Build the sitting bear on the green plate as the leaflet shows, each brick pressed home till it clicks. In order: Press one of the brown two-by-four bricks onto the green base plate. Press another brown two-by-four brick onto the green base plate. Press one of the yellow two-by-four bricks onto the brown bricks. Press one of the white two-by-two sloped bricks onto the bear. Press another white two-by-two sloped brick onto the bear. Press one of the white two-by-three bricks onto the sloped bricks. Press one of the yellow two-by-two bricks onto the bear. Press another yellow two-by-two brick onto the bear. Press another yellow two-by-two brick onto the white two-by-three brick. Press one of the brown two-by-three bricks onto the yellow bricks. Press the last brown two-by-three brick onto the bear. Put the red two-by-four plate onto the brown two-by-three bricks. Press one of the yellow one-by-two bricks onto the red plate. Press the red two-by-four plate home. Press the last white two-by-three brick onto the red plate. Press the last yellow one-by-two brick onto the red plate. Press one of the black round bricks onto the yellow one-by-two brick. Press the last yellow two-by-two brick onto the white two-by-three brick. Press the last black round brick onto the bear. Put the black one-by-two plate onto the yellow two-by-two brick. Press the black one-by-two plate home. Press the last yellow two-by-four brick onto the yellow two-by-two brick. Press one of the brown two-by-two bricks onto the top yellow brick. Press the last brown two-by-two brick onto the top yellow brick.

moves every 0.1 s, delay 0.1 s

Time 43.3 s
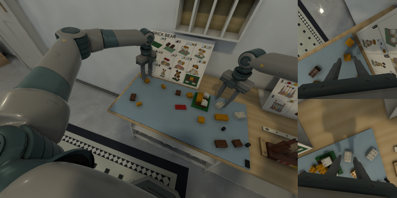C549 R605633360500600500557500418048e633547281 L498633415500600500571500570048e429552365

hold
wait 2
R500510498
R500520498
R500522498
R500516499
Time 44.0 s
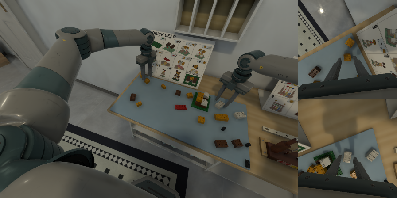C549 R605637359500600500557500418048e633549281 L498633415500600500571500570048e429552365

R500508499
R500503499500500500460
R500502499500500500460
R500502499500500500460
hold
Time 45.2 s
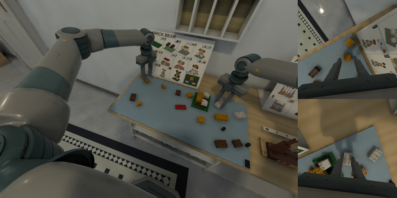C549 R603636360500600500547500412030e632548282 L498633415500600500571500570048e429552364

R462461512500543500500
R459473513500547500500
R457484513500549500500
R458493513500549500500
R463498511500542501500
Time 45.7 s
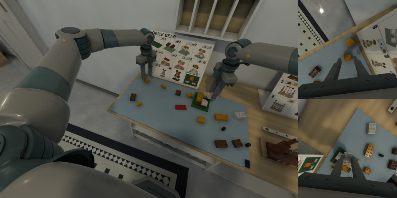C549 R587625366501600500485500401030e622541290 L498633415500600500571500570048e430552364

R471503508500534501500
R482503505500521500500
R491502502501511500500
hold
hold
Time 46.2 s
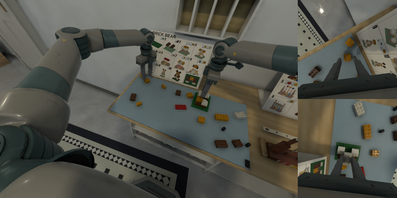C549 R579626369500600500456500410030e617542294 L498633415500600500571500570048e430552364

hold
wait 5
R501501498
R501503499
R501504499
R501504499
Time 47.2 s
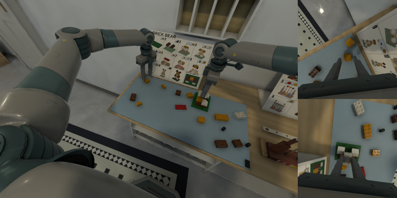C549 R579627369500600500456500410030e617542294 L498633415500600500571500570048e430552364

R500504498
R500505498
R500507498
R500510499
hold
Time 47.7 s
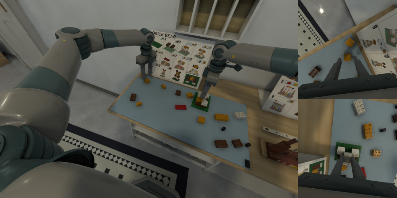C549 R579629369500600501456501410030e617543294 L498633415500600500571500570048e430552365

hold
hold
R500504498
R500500498
hold
R500500498500500500514
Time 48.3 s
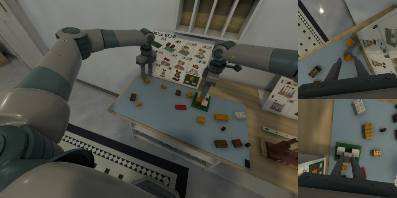C549 R579629369500600500456500410030e617543294 L498633415500600500571500570048e430552365

hold
hold
R500498499
hold
hold
R500497499
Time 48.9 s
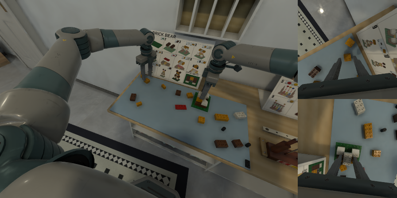C549 R579629369500600500456500410044e617543294 L498633415500600500571500570048e430552364

R499487499500499500500
R496477501500495500500
R486472509500483500500
R476477518500470500500
R468496523500461500500
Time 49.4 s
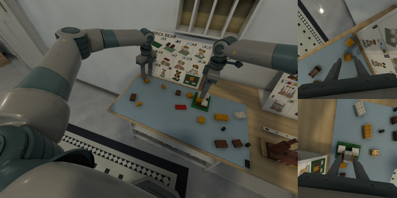C549 R576623371500600500465500406044e613540296 L498633415500600500571500570048e429552365

R467517524500460500500
R474532518500468500500
R483536511501479500500
R492527505
hold
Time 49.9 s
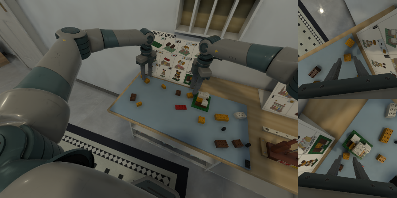C549 R566631378500600499509499400044e603548303 L498633414500600500571500570048e430552364

hold
hold
hold
hold
hold
R500510498500499500496
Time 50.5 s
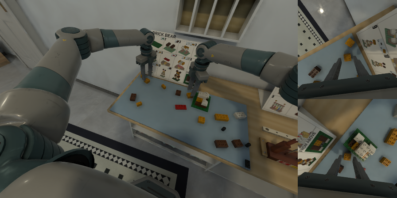C549 R566633379500600500511500401044e602549303 L498633414500600500571500570048e430552364

R500520498
R500522498
R500516499
hold
R500503499500500500460
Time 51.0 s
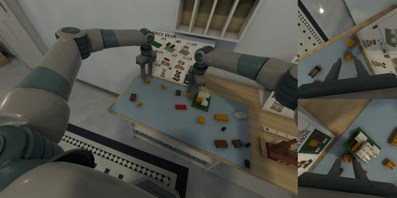C549 R565640379500600500512500401040e602553303 L498633414500600500571500570048e430552364

R500501499
R500502499
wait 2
R501489498500499500500
R502474496500497500500
R504454492500489500500
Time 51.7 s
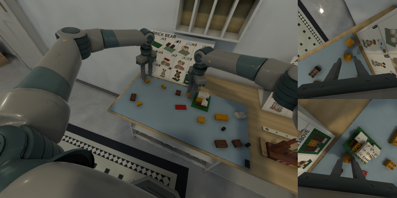C549 R565639379500600500513500401030e602552303 L498633415500600500571500570048e430552364

R506442486500480500500
R509449479500467501500
R513464472500456501500
R516481467499448500500
R516491466499445500500
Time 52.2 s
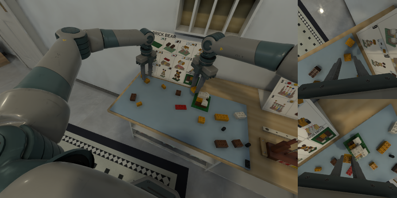C549 R569621372500600501550501413030e612542297 L498633415500600500571500570048e430552365

R514498470499451500500
R511503476500461500500
R507503484500476501500
R504502491
hold
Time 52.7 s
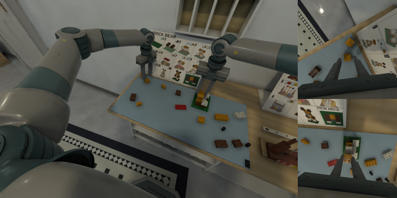C549 R573621362500600500589500454030e621542292 L498633415500600500571500570048e430552365

R501500498500498500500
hold
hold
hold
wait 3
R500506499 L500510499
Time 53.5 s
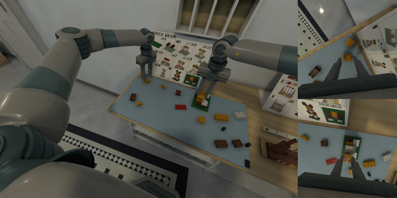C549 R573621362500600500590500456030e621542291 L498633415500600500571500570048e430552364

R500512499 L500520499
R501516499 L500522499
R502514500 L501515499
R502510500 L501507499
R501507499 L501502498500500500460
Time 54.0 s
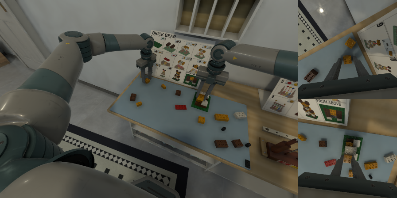C549 R574626362500600500590500456030e621545292 L498640415500600500571500570048e430555364

R500506499 L500501499500500500460
R500506499 L500501499500500500469
R500507499 L500501499
R500507499
R500508499
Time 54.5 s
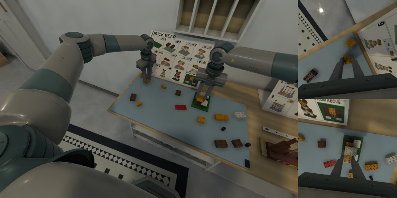C549 R574629363500600500590500456030e620547292 L498640415500600500571500570030e431556365

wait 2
R501502499
R500500499
hold
R500500499500500500518
hold
R500499499
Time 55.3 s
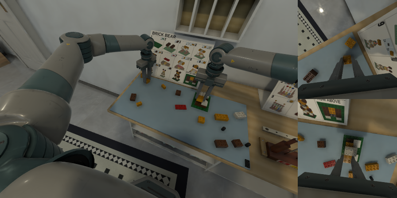C549 R574629363500600500590500456049e620547292 L498640415500600500571500570030e431556365

hold
L501500499
L503495497500501500500
R501498498 L508488495500503500500
R501490497500497500500 L519480490500508500500
